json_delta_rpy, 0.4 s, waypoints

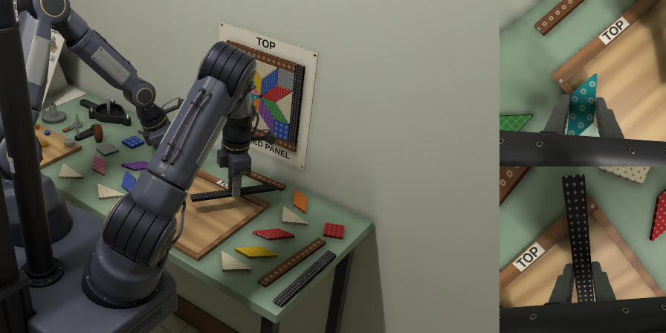R 493 -92 64, 0 0 -100, -57 -82 0, 23. L 493 109 64, 28 -29 -91, -72 -69 0, 34. Camera -583 -902 991, 69 49 -54, 61 -79 5

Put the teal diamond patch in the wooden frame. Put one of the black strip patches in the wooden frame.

{"right": {"position": {"x": -57.6, "y": -35.3, "z": -17.2}, "rotation": {"roll": -0.1, "pitch": -0.2, "yaw": 31.5}, "grip": 0.17}, "left": {"position": {"x": -87.4, "y": -70.9, "z": -15.4}, "rotation": {"roll": 0.2, "pitch": 0.3, "yaw": -1.9}, "grip": 0.26}}
